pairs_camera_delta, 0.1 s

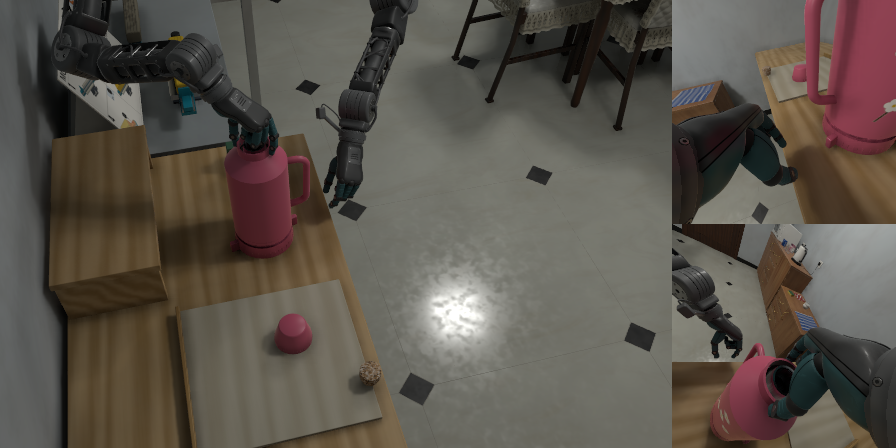R -165 -161 1429, 0 66 75, 93 27 -23, 42, tips 12 6 124, 15 83 125, 6 44 63, -10 43 56. L -15 -66 1664, -40 68 61, -26 -73 63, 22, tips 15 -21 125, 15 -72 125, 6 -43 74, -10 -40 66. Base. Camera 1263, 0 -66 -75

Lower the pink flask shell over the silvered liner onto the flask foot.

R: position x=-1 y=+3 z=+4 rotation rx=-0.1 ry=+16.1 rz=+18.4 grip=-15 thumb thumb_x=+6 thumb_y=+40 thumb_z=-7 index index_x=+4 index_y=-37 index_z=-9 middle middle_x=+0 middle_y=+0 middle_z=+0 ring ring_x=+0 ring_y=+0 ring_z=+0 | L: position x=+0 y=+0 z=+0 grip=-1 thumb thumb_x=+0 thumb_y=+0 thumb_z=+0 index index_x=-1 index_y=+0 index_z=+0 middle middle_x=+0 middle_y=+0 middle_z=+0 ring ring_x=+0 ring_y=+0 ring_z=+0 | base forward=+0 left=+0 turn_left=+0.0
